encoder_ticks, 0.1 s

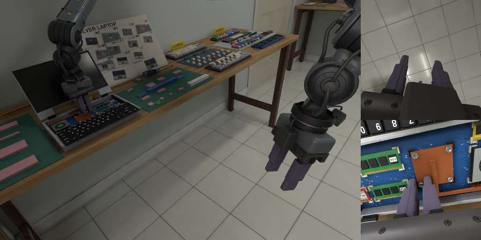R joints 85 37 -124 58 -56 15 -138, 574 -404 24, 0 0 -100, 96 -27 0, 13. L joints 64 33 -60 47 -73 -16 48, 650 322 77, 19 -18 -97, -70 -72 0, 43. Torso joints 455. Base. Camera 1021 334 446, -69 -46 -55, -51 86 -8
3018,2469,641,2710,1411,2217,482,13,2779,2427,1370,2584,1213,1861,2598,43,455,0,0,2048

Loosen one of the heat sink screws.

3015,2471,654,2708,1401,2212,521,13,2779,2427,1371,2585,1213,1861,2598,43,455,0,0,2048
